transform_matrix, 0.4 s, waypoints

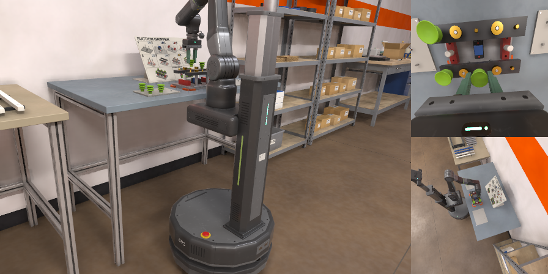R 448 -144 995, 0 0 -100, -1 100 0, 36. Base. Camera -908 1044 1153, 67 -66 -33, -69 -72 5
matrix: -1.000 -0.007 -0.001 0.448 -0.007 1.000 0.001 -0.144 0.001 0.001 -1.000 0.995; gripper: 0.036
base: 0.000 0.000 0.000

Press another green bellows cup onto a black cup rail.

matrix: -1.000 0.006 0.009 0.448 0.006 1.000 0.003 -0.142 -0.009 0.003 -1.000 0.990; gripper: 0.027
base: 0.000 -0.001 -0.001
